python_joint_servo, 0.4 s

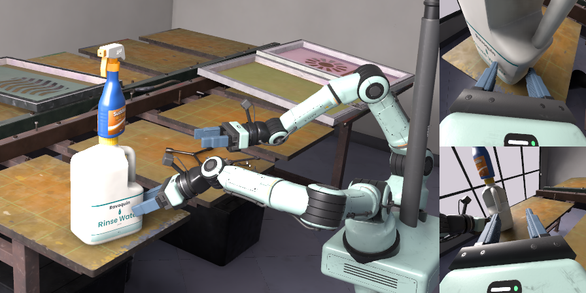R joints -73 48 -39 101 160 43 24, 424 305 204, 59 81 -3, 81 -59 0, 54. L joints 100 53 98 108 60 -42 59, 438 539 80, 77 36 -53, 42 -91 0, 62. Torso joints 329. Camera -521 1710 868, 49 -78 -37, -82 -56 8
right.servo_j([-1.281, 0.840, -0.678, 1.757, 2.798, 0.751, 0.421])
right.gripper.move(0.054)
left.servo_j([1.738, 0.922, 1.710, 1.886, 1.047, -0.737, 1.036])
left.gripper.move(0.062)
torso.move(0.329)

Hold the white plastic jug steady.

right.servo_j([-1.277, 0.846, -0.676, 1.749, 2.797, 0.748, 0.424])
left.servo_j([1.687, 0.928, 1.676, 1.820, 1.045, -0.731, 1.019])
left.gripper.move(0.059)
